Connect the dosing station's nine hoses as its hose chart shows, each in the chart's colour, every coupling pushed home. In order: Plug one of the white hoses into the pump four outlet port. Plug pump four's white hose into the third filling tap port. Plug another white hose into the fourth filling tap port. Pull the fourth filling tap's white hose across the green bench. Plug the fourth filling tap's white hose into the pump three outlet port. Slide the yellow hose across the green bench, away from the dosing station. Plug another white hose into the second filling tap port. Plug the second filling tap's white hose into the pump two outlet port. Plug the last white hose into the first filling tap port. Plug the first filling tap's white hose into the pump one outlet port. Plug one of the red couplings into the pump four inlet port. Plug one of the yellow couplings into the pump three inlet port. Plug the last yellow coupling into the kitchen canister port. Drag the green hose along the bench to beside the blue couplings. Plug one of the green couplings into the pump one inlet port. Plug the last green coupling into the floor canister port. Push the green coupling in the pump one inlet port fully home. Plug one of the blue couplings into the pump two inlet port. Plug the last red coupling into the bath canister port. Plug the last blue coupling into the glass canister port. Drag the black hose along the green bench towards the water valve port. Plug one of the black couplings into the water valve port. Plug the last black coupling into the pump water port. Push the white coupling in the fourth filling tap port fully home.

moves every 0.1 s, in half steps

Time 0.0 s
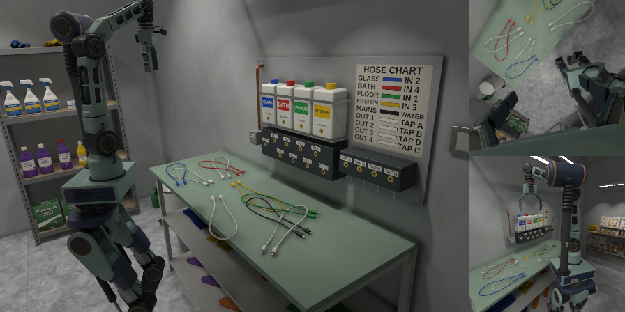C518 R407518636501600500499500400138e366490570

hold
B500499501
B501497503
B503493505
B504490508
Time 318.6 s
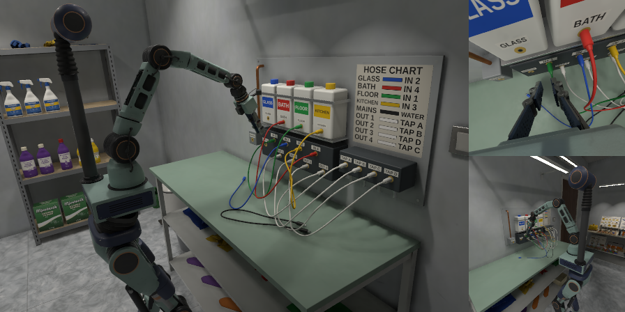C518 R528594631541588526553500415023e430503568

R464574548500472500500
R466576548502466500500
R464582550502464500500
R464584550502464500500
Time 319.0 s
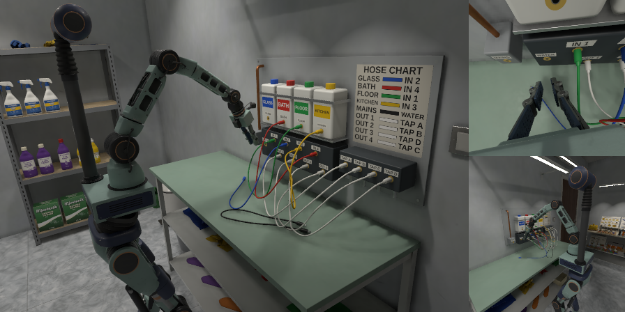C518 R519613643533587535573500432023e437508570

R464586550502464500500
R468586548502464500500
R470586546502464500500
R472584541502464500500
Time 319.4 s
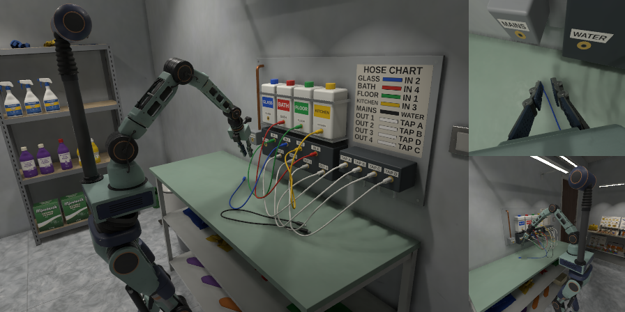C518 R512633654522587543589500454023e450518571

R476580537502466500500
R481570529504472500500
R485564521502478500500
R493552512502486498500
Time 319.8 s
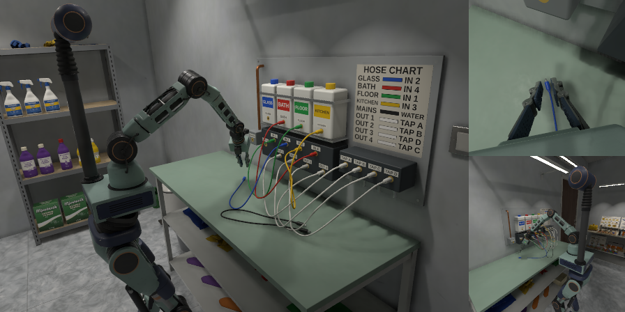C518 R507649660512587548597500475023e461531572

R494540508
R498522502
R498506500500500500500
R500500500
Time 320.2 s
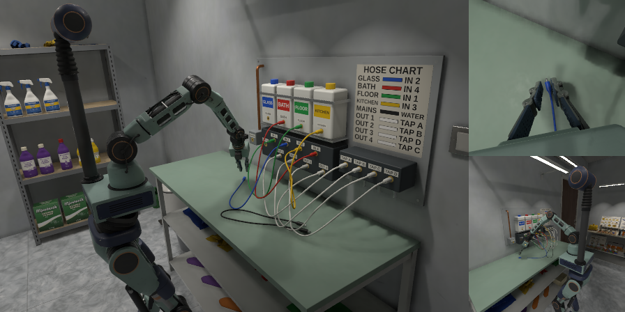C518 R507655661512586549597500477023e463535572

hold
R500504500
R498520500
R496536502500498502500
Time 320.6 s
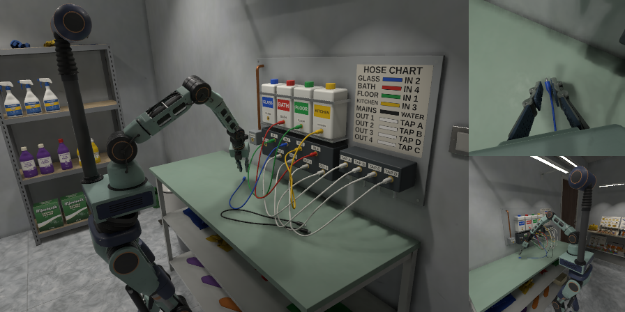C518 R507656661512587549597500477023e464536573

R496542502
R500538500
R500532500
R500524500
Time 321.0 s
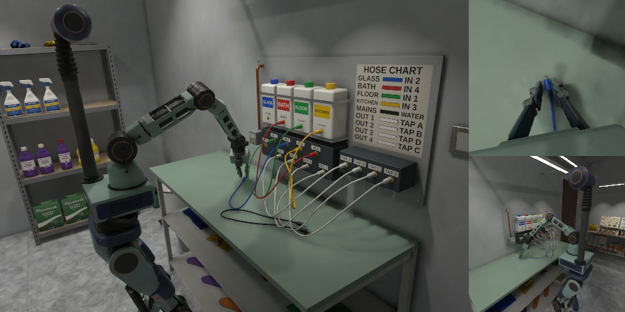C518 R506665662510587549598501478023e467542574

R500514500
hold
hold
R498500500500500498492
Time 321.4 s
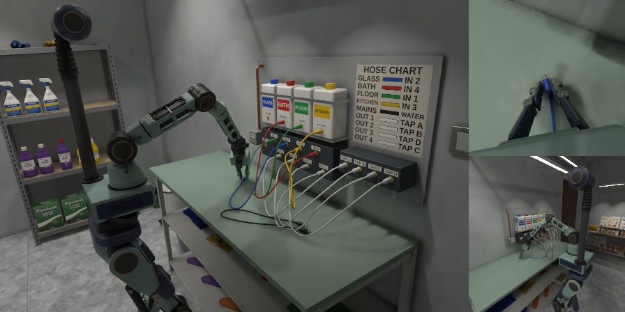C518 R506666662510587549598501478023e467544574

hold
R500500500500500500500
hold
hold
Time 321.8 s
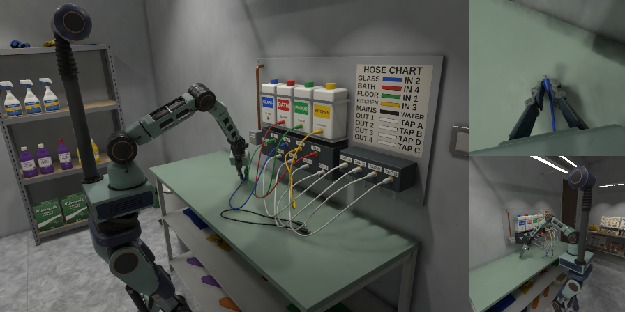C518 R506667662511587549598500478016e467544574

R500512500
R500522500
R498520500
hold
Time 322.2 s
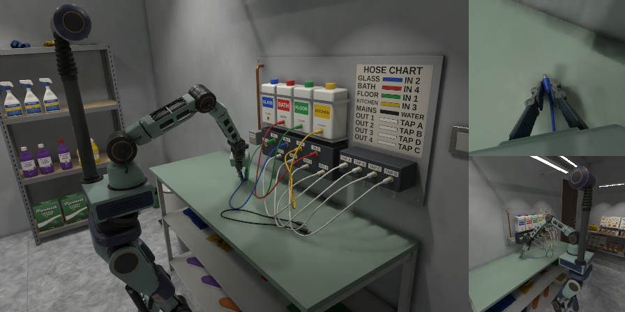C518 R506668661511586549598500478016e467545574

R498512500498500502492
R498512500498500502492
R498512500500500502492
hold
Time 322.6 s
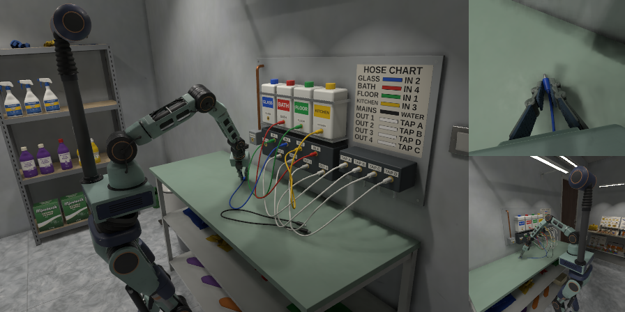C518 R507668661511586549598500478015e467545574

hold
hold
R500486500
R502458500498504502500
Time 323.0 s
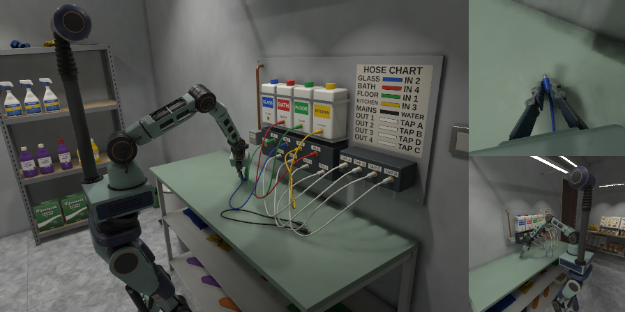C518 R506667661511586549598500478015e467544574

R512426499498514500500
R518412497498522500500
R524408495500524500500
R526406493500526500500
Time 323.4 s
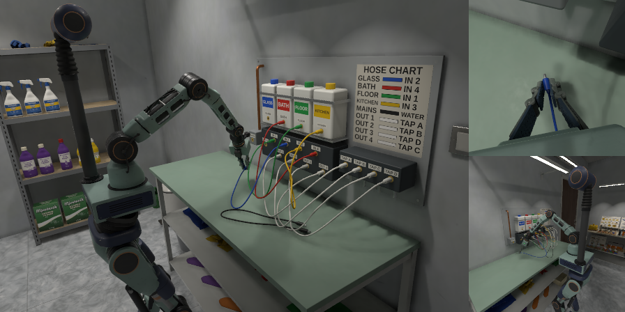C518 R510649661517587547593500464015e459531575

R527404489498526500500
R527406487498526500500
R527408485498526500500
R527406483498526500500
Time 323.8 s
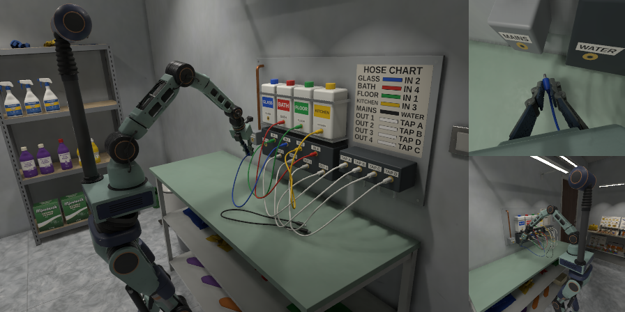C518 R516628658526587542584500446015e447518576

R523408481500526500500
R521408477500526500500
R521408473498526500500
R519408471498526502500
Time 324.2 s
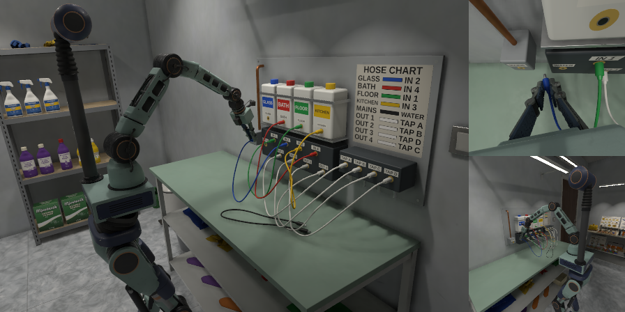C518 R521608653534587536572501431015e437510575

R516410469498526500500
R514412465498526500500
R510416463500524500500
R508424464500522500500
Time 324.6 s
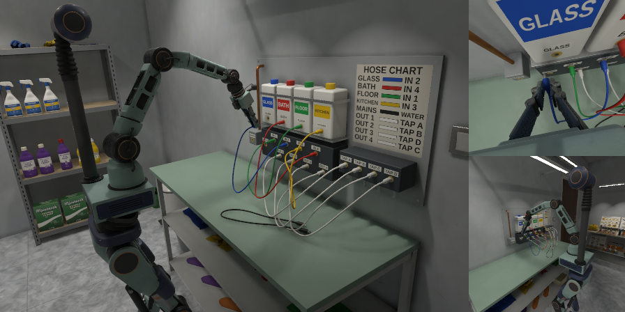C518 R524588645540587529557501418015e429505573

R512440465498514500500
R517458471498506500500
R521490485
R522514499
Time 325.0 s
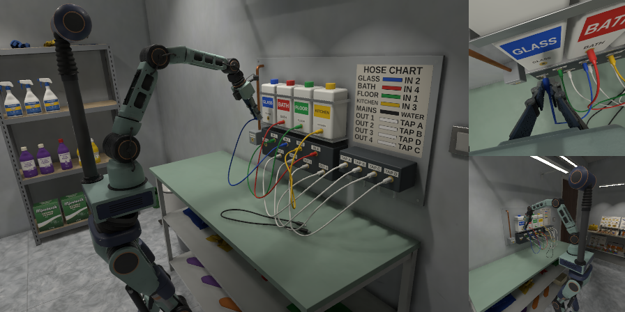C518 R527579639542587526552500414015e427503571

R514518505
R504506504
hold
hold
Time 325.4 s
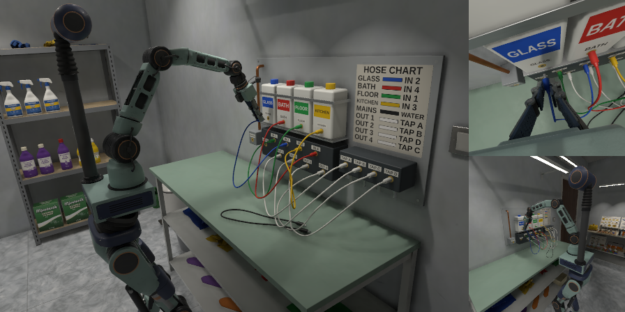C518 R529581640542587525552500414015e429504572

hold
hold
hold
hold
